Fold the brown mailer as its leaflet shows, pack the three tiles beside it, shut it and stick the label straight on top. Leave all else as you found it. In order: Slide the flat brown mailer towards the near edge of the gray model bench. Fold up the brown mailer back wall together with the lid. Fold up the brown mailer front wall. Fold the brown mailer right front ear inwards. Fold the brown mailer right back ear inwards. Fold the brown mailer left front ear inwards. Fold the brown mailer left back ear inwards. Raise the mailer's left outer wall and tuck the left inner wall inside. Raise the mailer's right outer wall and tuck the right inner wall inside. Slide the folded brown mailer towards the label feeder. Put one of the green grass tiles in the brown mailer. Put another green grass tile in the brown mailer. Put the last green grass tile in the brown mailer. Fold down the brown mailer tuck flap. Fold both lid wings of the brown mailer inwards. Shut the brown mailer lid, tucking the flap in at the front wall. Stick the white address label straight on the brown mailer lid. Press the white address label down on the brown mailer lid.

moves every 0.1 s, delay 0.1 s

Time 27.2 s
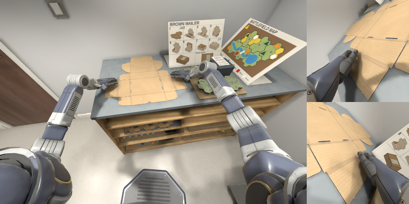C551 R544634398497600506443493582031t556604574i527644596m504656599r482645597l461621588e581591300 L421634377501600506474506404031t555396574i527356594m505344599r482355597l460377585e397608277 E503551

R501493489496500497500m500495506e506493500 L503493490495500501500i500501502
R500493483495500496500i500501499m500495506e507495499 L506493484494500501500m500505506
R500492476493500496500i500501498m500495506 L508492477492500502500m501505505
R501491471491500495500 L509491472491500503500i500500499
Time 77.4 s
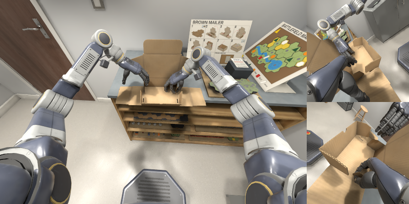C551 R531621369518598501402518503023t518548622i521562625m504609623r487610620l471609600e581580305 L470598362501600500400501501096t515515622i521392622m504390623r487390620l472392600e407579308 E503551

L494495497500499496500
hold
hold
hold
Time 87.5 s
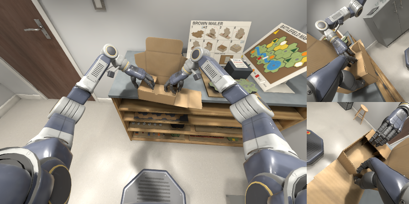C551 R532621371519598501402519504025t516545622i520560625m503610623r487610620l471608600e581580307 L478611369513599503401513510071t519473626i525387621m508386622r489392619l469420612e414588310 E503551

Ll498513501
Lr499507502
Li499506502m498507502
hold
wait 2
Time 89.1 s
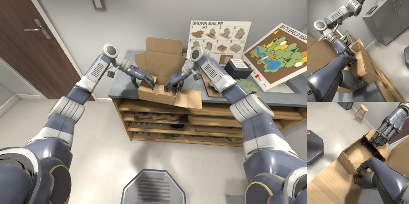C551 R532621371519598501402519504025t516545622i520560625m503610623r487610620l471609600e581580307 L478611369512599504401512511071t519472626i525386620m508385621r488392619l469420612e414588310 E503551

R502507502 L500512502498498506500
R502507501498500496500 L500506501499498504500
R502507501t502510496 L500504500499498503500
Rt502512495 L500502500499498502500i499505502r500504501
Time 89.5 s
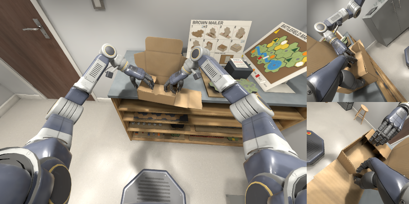C551 R531621370520598500402520503025t517545622i521560625m504611622r487610620l471608600e580580306 L477611367514599505402513512069t519472626i524388621m507387622r488395620l467425613e413588308 E503551

Rt502514494i499490496 Ll500507500
R502508500499500496500t502515493 L501502499499499502500
Rt502516493 Lr499503501l501506500
Rt502517492i500489496
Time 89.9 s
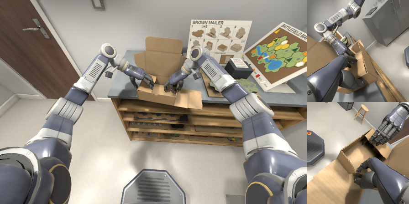C551 R531621369520598499402520503024t518547622i520561625m505610622r487610620l471608600e580579306 L477611367513599505402513512069t519471626i524388621m506387622r487396620l466427613e412588307 E503551

hold
hold
Lt499515499i495505502m497505504r501503502l502499500
Lt498523499i494505502m496505504r502505503l500488498
Lt496532499i492505502m495505504
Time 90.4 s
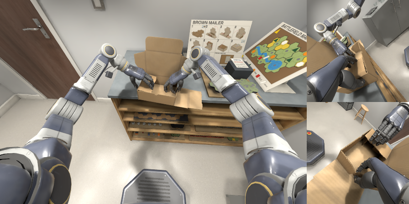C551 R531621369520598499402520503023t518548622i520562625m505610622r487610620l471608600e580579306 L477611367513599505402513512069t519472626i523388621m505387623r487396621l466427613e412588307 E503551

Lt496526498i495505502m495505503r502504503l501488497
Lt497519497i499505502m496503502r502501501l501489497
Lt498516495i505505502m498500501r502498500l500494498
Lt498511497i507502501m501498500r501496498l500498500
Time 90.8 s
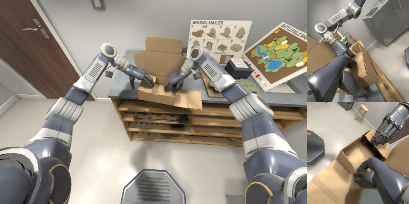C551 R531621370520598500402520503024t518548622i520562625m505611622r487610620l471609600e580580306 L478610367514599504402513512096t515505625i516393623m501389626r488398624l468413610e412588308 E503551

Lt499508497i507501501m503496498r500495497l499499500
Lt499505498i507503501m505496497r498495497l500500501
Lt500503499i506504502m506496496r498498498l499498499
Li505503501m505498497r499501500l499498499
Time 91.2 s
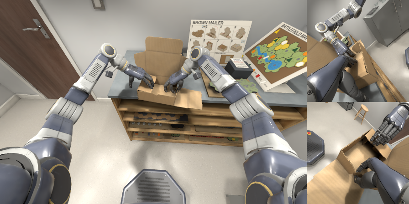C551 R531621369520598499402520503023t518548622i520562625m505610622r487610620l471608600e580579306 L477610367514599504401513511096t513517621i522391623m504386624r489393621l467409609e412588307 E503551

Li503506502m500501500r500503501l500501500
L500505498500500502500i500505502m497503502l501503501
L501505496500497501500i498505502m496503503
L501505494499493500500i496505502l501503501
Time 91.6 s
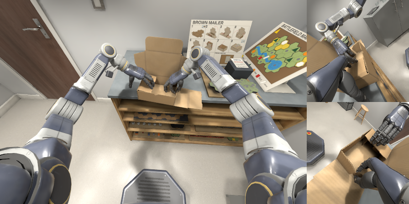C551 R531621369520598499402520503023t518548622i520562625m505610622r487610620l471609600e580580305 L478610367513599504401513510096t513519620i524391623m507385623r488395621l467410609e412588307 E503551

L502505493499488500500i495502501l500501501
L503506492499485500500i496499499m498501501
L504506492499484499500i497495498m498501501l500499500
L506506492499483498500i500493497m498502500l499497499
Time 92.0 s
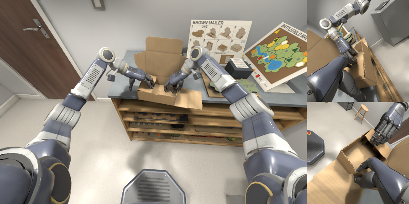C551 R531621370520598500402520503023t518548622i520562625m505610622r487610620l471609600e580580306 L479611364515599505401515493096t513519620i519394624m504387625r488395621l467412610e409593303 E503551

L507506492499483498500i503494498r500501501l499496499e492513485
L506505492499483498500i506495498l499496499
L506504493499483498500i503499500m500500499r500502502
L507504494499484498500i501502501m501499500
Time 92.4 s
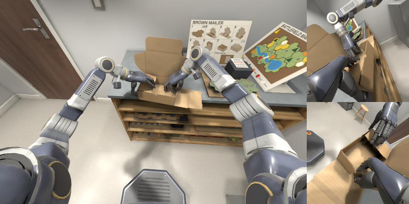C551 R531621370520598499402520503023t518548622i520562625m505610622r487610620l471609600e580579306 L481611361517598508407519469096t513519620i521388622m503388624r488395621l466408609e406599296 E503551

L507504494499485499500i499503501m502499500r499504502
L506504495499486499500r499505501
L505504496499490499500m500500501r499506501
L503503497499494499500m499500500r498504500
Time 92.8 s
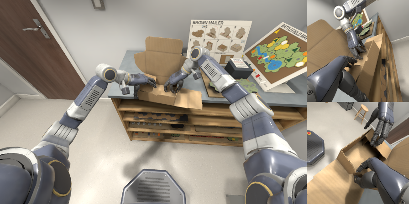C551 R531621370520598500402520503023t518548622i520562625m505610622r487610620l471608600e580579306 L484612359518597513417522449096t513519620i522390622m505387624r488395622l467408609e406604291 E503551

L501503499499497500500i500501501
Lr500504500
L500503500498499500500r501505500
Li500499500r501506501
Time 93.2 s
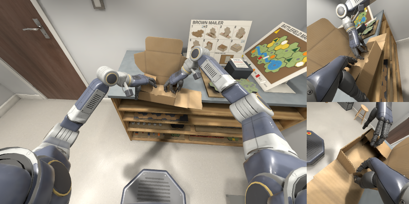C551 R531621370520598499402520503023t518548622i520562625m505610622r487610620l471608600e580579306 L485612358519597514420524444096t513519620i522390623m504387624r487395621l467408609e406606290 E503551

Lr502506502
Lr501506503
Lt500491503r501505503
Lt502485504r501505503
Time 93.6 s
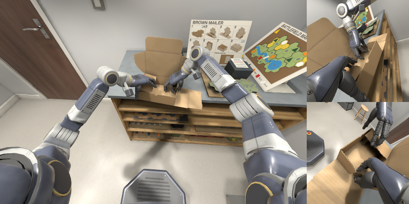C551 R531621370520598499402520503023t518548622i520562625m505610622r487610620l471608600e580579306 L485612358519597514421524443096t513519620i522391623m504387624r488395621l467408609e406606290 E503551

Lt502487503r500505503
Lt501494501r499506502
Lt498498500r498505500
Lt495495500r498500499
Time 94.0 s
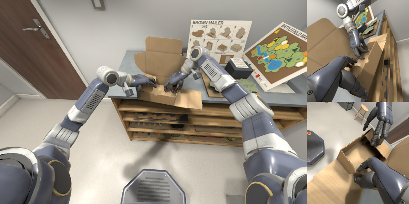C551 R531621370520598500402520503023t518548622i520562625m505610622r487610620l471609600e580580306 L485612358519597514421524443096t515505624i522391623m504387624r488395623l467408609e406606290 E503551

Lt496493500r497497498
Lt498492500r498498498
Lt500492500
Lt499493499r500502499
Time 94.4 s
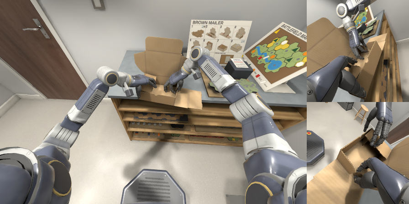C551 R531621370520598500402520503023t518548622i520562625m505610622r487610620l471609600e580580306 L485612358519597514421523443094t510499624i522391623m504387624r486393621l467408609e406606290 E503551

Lt497495499r502505501
Lr503507503
Lr503505503
L500502499r503505503
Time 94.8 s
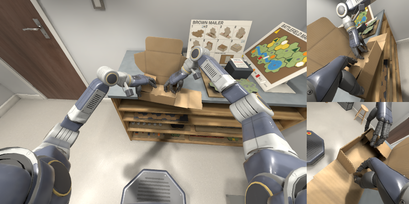C551 R531621369520598499402520503023t518548622i520562625m505610622r487610620l471609600e580579306 L485612358519597514421523443087t508492623i522391623m504387624r487393620l467408609e406606290 E503551

L501502498500498500500t502501500r502505503
L502501498501496498500t504501501r501506503
L503499497501495497500t506501501r500508503
L503498498501496498500t507501501r498508501
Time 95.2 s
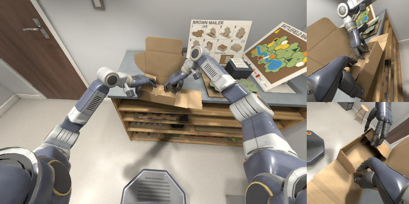C551 R531621369520598499402520503023t518548622i520562625m505610622r487610620l471608600e580580306 L485612358520597516423525441088t509492623i522391623m504387624r489395622l467408609e407607289 E503551

L502497498501498499500r497503500
L501497499r497498498
L499498500r498495497
L500499500r501495497
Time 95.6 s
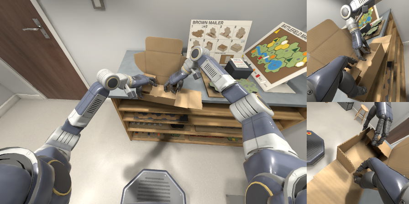C551 R531621369520598499402520503023t518548622i520562625m505610622r487610620l471609600e580579306 L486610357521596518426528438089t516493624i522391623m504387624r486398623l467408609e407608288 E503551

L500499500r503494497
Lr505496499
Lr505499501
Lr503505503
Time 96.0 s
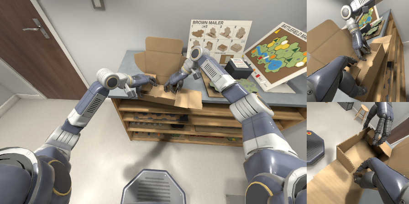C551 R531621369520598499402520503023t518548622i520562625m505610622r487610620l471609600e580579306 L486610357521596518426528438089t516494624i522391623m504387624r488392619l467408609e407608288 E503551

Lr500505503
L499501501500503499500r497508504
L497502502501506498500t500501500r494510503
L495502502501507498500t501499501r494512503e495498497
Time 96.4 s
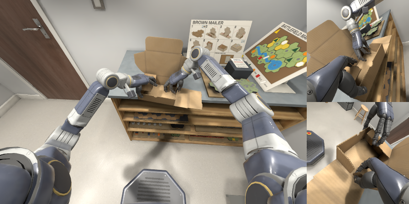C551 R531621369520598499402520503023t518548622i520562625m505610622r487610620l471609600e580579306 L486610357522596518425529440089t517494624i522391623m504387624r489393622l467408609e407608288 E503551

L495502503501507498500t501496501r494508501
L496502503501507498500t501493501r498503500
L496502503501506498500t501495501r502497498
L498501502501504499500t500498500r506494497
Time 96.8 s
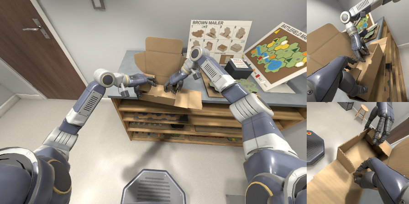C551 R531622369520598499402520503023t518548622i520562625m505610622r487610620l471608600e580580306 L485610358527595517420533449087t519492625i522391623m504387624r482401623l467408609e405608287 E503551

L499501501500502499500t499503500r507494496
L500501501500501499500
hold
Lt498504498r497505503
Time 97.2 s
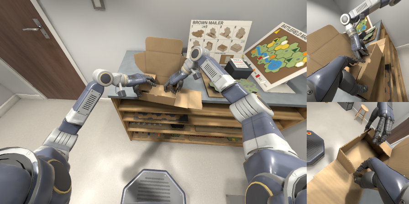C551 R531622369520598499402520503023t518548622i520562625m505610622r487610620l471609600e580580306 L484611359530594517419535453087t520492625i522391623m504387624r489394619l467408609e405608286 E503551

Lt497503498r495505504
L500501500500501501500t497501498r493505504
L497507501500505500500t497498498r495506503
L495512501500508500500t497498499r498504502
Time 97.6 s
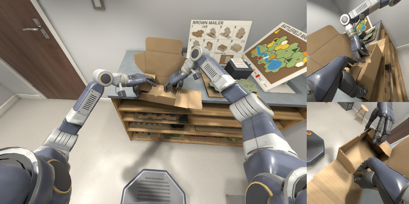C551 R531622369520598499402520503023t518548622i520562625m505610622r487610620l471609600e580580306 L484611359530594517419534453091t518495624i522391623m504387624r485397622l467408609e405608286 E503551

L495511502499507502500t497501500r502501501
L497509502498504504500
L498508501497502505500
L497508501497502506500
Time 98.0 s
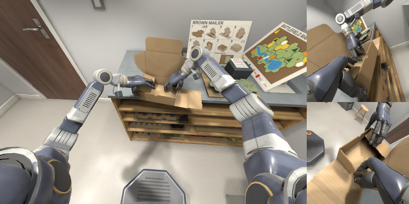C551 R531622369520598499402520503023t518548622i520562625m505610622r487610620l471609600e580580306 L482615359529595513414532461091t517495623i522391623m504387624r485397623l467408609e405608287 E503551

L497508501497502506500
L497507501497501506500
L497505501497499506500t499499500r504495497
L498503501498498505500r506495496l499501500
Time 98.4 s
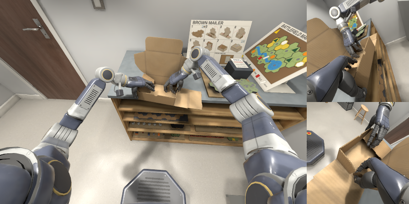C551 R531622369520598499402520503023t518548622i520562625m505610622r487610620l471608600e580580306 L481618360521597509410523462091t515496623i522391623m504387624r485397623l467407608e405605290 E503551

L498502501499498503500l498503501
L499501500r500501500l497504501
L499501500499500501500r497503501l496504501
Lr497503502l496503501
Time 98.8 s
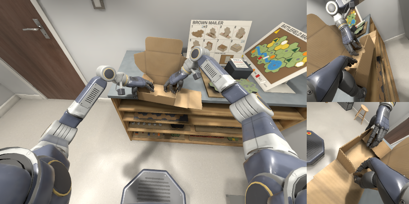C551 R531622369520598500402520503023t518548622i520562625m505610622r487610620l471608600e580580306 L480619360516598508410518460091t515495623i522391623m504387624r491393620l468408608e405603292 E503551

Ll496500500
Ll497497499
Lt500515499i499507502m500510501r500505500l507500500
L497501501t500511501i499508502m500516501
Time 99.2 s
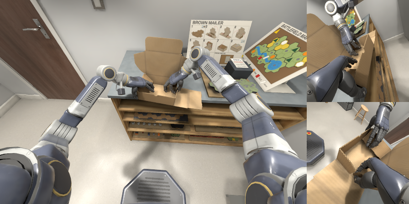C551 R531622369520598499402520503023t518548622i520562625m505611622r487610620l471609600e580580306 L480619360515599507410517461091t515495623i522391623m504387624r488395622l465408608e405603292 E503551

L495501500t500506501l505501500
L495500499i500502500m500506500r499500500l502500500
L495500500i500498499m500502500r499500500
L496498505499502502500m500501500r500501500l500499500
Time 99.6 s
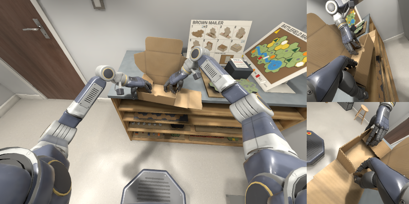C551 R531622369520598499402520503023t518548622i520562625m505610622r487610620l471609600e580580306 L479619360515599507410517460086t515504624i521403627m504402625r488399621l472405607e404603291 E503551

L497496509498504504500i500496498r500501500
L497496511498508505500e502480519
L497498511499512504500i500495498
L497500511499514504500t500495500i500494498m500502500r500502501
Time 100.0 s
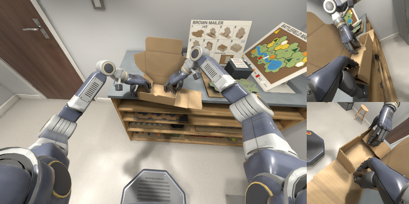C551 R531622369520598500402520503023t518548622i520562625m505610622r487610620l471609600e580580306 L477617363511599504406512467084t515503624i521405627m504402625r488398621l473405607e405598297 E503551

L497501511499515504500t500492501i500495499m500503500
L498502513499516504500
L498504515500516503500t500504500i501499499m500500501r500504500l499497499
L499505516500515503500i501499499
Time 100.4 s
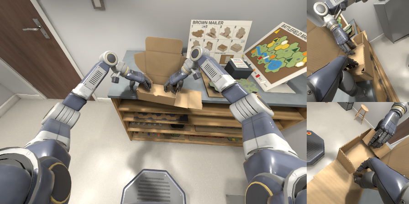C551 R531621369520598500402520503023t518548622i520562625m505610622r487610620l471609600e580580306 L476618367506600501401506490079t515497625i520401626m505403625r488400622l473405607e410590305 E503551

L499505516500515503500i501499499m499500501
L499505515500515503500i500496498r499501500
L499505514501514503500i500496498m499502500
L499503509501509502500i500495497
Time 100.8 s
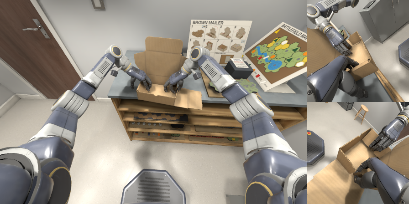C551 R531621369520598499402520503023t518548622i520562625m505610622r487610620l471608600e580580305 L475620374502600499401502514085t515503625i522403627m504402626r488403622l472403606e420582313 E503551

Li500495496
hold
Li500502500
Lt501493500i500509502m500499500r500507500l500506502
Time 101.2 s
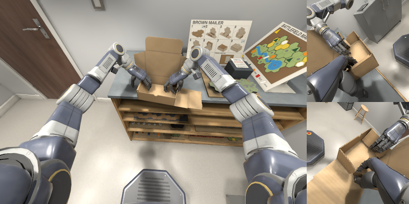C551 R531621369520598499402520503023t518548622i520562625m505610622r487610620l471609600e580580305 L475620376501600500403500522087t515503625i521399624m504402626r487403622l472403606e424579316 E503551

Lt503482501i500513502r500513501l497506502
Lt503473502i501508502r498508501l497512504
L500500500t503473500i500500501m500512500r500499500l498512503
Lt503474497i499512500m500513500r501511499l498512503
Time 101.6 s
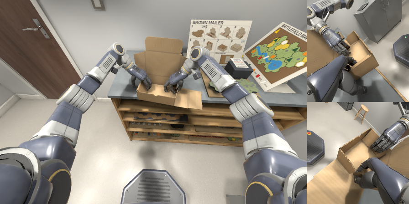C551 R531621369520598499402520503023t518548622i520562625m505611622r487610620l471609600e580580305 L475620376500600500402500522068t517488626i522408625m504401626r487410622l470410608e424579315 E503551

Lt503474494i499514500m498507502r500512500l499512502
Lt503479495i500513500m499513499r499510501l499512501
Lm500513498r498504501l500512501
Lt501492498m501513498r499503500l501512500
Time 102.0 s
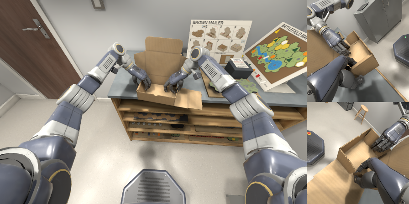C551 R531621369520598499402520503023t518548622i520562625m505611622r487610620l471608600e580580305 L475620376500600500402500522026t520457622i521418626m502413627r486419622l468424612e424579315 E503551

Lt501486494m501512497r500505499l501512500
Lt500482493m501512497l501512500
Lt499480491i500505500m501512497l501512499
Lt498477490m501512497r500504500l501512499
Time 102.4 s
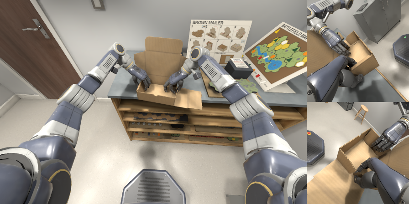C551 R531621369520598499402520503023t518548622i520562625m505611622r487610620l471608600e580580305 L475620376500600500403500523019t521456623i522421626m503423625r486423622l467428612e424579316 E503551

Lt497477489m501512496r500506499
Lt497477489i500504500l502510499
hold
hold
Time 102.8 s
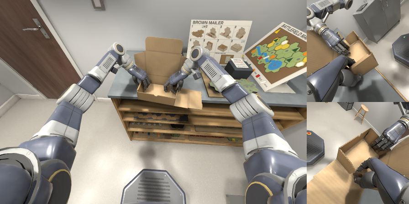C551 R531621369520598499402520503023t518548622i520562625m505610622r487610620l471608600e580580305 L475620376500600500403500523010t519452622i521425626m504428623r486428622l466431612e424579316 E503551

hold
hold
hold
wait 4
L501499499507500500500
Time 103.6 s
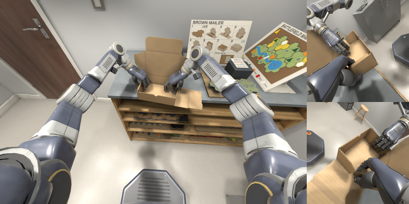C551 R531621369520598500402520503023t518548622i520562625m505610622r487610620l471609600e580580305 L474620376500600500403500523006t518450622i521427626m504430623r486429621l466432612e424579316 E503551

L499499497515501500500e476514488
L500499496518501500500
L501498496518501499500
L501498497518501499500
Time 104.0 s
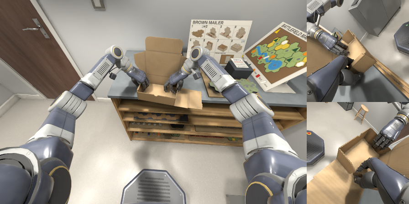C551 R531621369520598499402520503023t518548622i520562625m505610622r487610620l471609600e580580305 L474620376499598521403494525005t518448621i521427626m504430623r486429621l466433612e416583311 E503551

L502498497518500499500t496501498i500503500l503508499e481514483
L502498496518500499500t495504498i500506499
L501498496518501499500t494506498i500507499m500507497l502508499
L499499497517501499500t495502497m500507497l502507499
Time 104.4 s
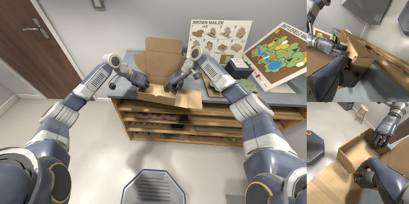C551 R531621369520598499402520503023t518548622i520562625m505610622r487610620l471609600e580580305 L474620376500589546404487525007t515453621i522430626m504432622r486429621l467438612e408590303 E503551

L499500497517501500500t498496497i500505499m500507497l501506499
L498501497518501500500t501489497m500507497l502506499
L498501497516501500500
L498503498510501500500t503492501m500507497l503505499
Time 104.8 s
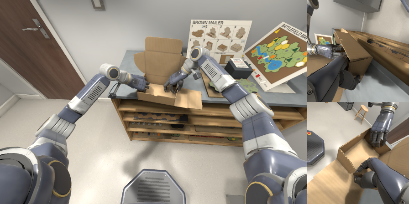C551 R531621369520598499402520503024t518548622i520562625m505611622r487610620l471609600e580580305 L475619375501573568404481522006t512455620i522432626m504435621r486429621l467442611e404598295 E503551

L498506499t504493501m500508496l503506498
L498509500t505491500m501509496l504506498
L498511500t507483494i500504499l504507498
L497511500t507479490l505506498
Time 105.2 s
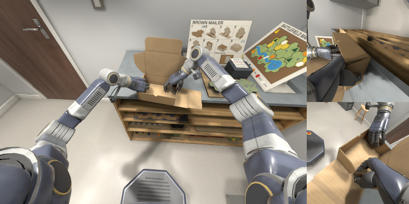C551 R531622369520598500402520503024t518548622i520562625m505611622r487610620l471609600e580580306 L475620375502569573405480522005t514456624i522433625m504437620r486429621l467445610e403602291 E503551

L497511500t506482491m500507497l506506498e499501499
L497511500
hold
hold
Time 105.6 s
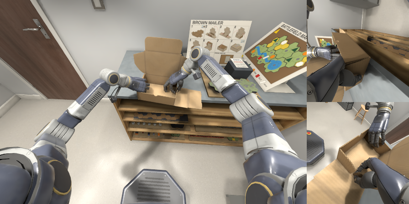C551 R531621370520598500402520503024t518548622i520562625m505611622r487610620l471609600e580580306 L475620376502568573405480522004t515455624i522434625m504438619r486429621l467446610e402601292 E503551

hold
L496512500t503491497i500501500m500503499l503503499
L496514500t500500501i500501500m500501500l500499500
L496515500t500501500i500498500m500498500r500498500l500498500
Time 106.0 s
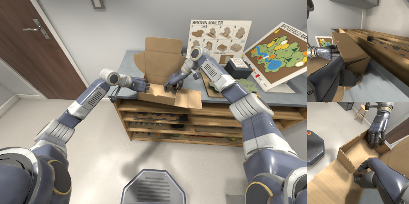C551 R531621370520598500402520503024t518548622i520562625m505612622r487610620l471608600e580580306 L475621376502569573405480522005t515456624i522433625m503438619r486429621l466446610e402601292 E503551

L496515500t500502500i500497500m500497501r500497500l501497500
L496515501t500503499i500495500m500496500r500495500l501497500
L496515501t500513499i500492500m500490502r500492500l503489499
L496515501t501519500m500488504r501494500l505487499
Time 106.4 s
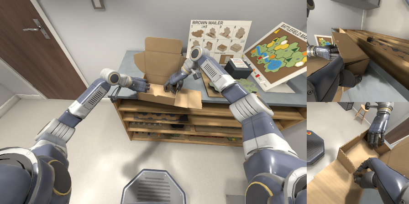C551 R531621370520598500402520503024t518548622i520562625m505612622r487610620l471608600e580580306 L475622375502571570404481522012t514459624i522430625m503434620r486425621l466442610e403601293 E503551

L496516502i499498500r501498500
Li499501500m500497503r501503500l502491500
Lm501502501r501506500l502494500
Lm501504501r501506500
